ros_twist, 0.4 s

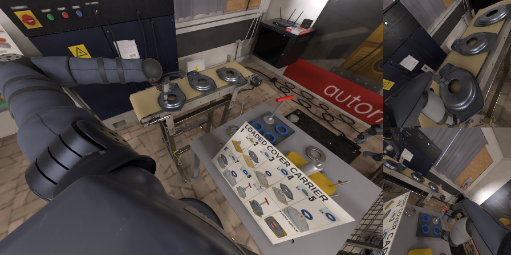R 519 -220 1093, 26 27 -93, 66 66 37, 22, tips 15 28 125, 24 65 125, 7 65 125, -10 40 66, -22 39 60. L 442 464 962, 0 0 -100, -78 -63 0, 80, tips 15 1 124, 24 -94 126, 6 -94 125, -10 -40 66, -21 -39 59. Base. Head 38 54. Camera 108 45 1399, 46 36 -81, 62 -79 0

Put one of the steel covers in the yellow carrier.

right_twist: {linear: {x: 0.000, y: 0.000, z: 0.000}, angular: {x: 0.00, y: 0.00, z: 0.00}}
right_gripper: {position: 0.022}
right_thumb: {thumb_x: 0.000, thumb_y: 0.000, thumb_z: 0.000}
right_index: {index_x: 0.000, index_y: 0.000, index_z: 0.000}
right_middle: {middle_x: 0.000, middle_y: 0.000, middle_z: 0.000}
right_ring: {ring_x: 0.000, ring_y: 0.000, ring_z: 0.000}
right_little: {little_x: 0.000, little_y: 0.000, little_z: 0.000}
left_twist: {linear: {x: 0.021, y: -0.028, z: -0.058}, angular: {x: 0.00, y: 0.01, z: 0.15}}
left_gripper: {position: 0.079}
left_thumb: {thumb_x: 0.000, thumb_y: 0.000, thumb_z: 0.000}
left_index: {index_x: 0.000, index_y: 0.000, index_z: 0.000}
left_middle: {middle_x: 0.000, middle_y: 0.000, middle_z: 0.000}
left_ring: {ring_x: 0.000, ring_y: 0.000, ring_z: 0.000}
left_little: {little_x: 0.000, little_y: 0.000, little_z: 0.000}
cmd_vel: {linear: {x: 0.000, y: 0.000}, angular: {z: 0.000}}
head: {pan: 0.00, tilt: 0.00}
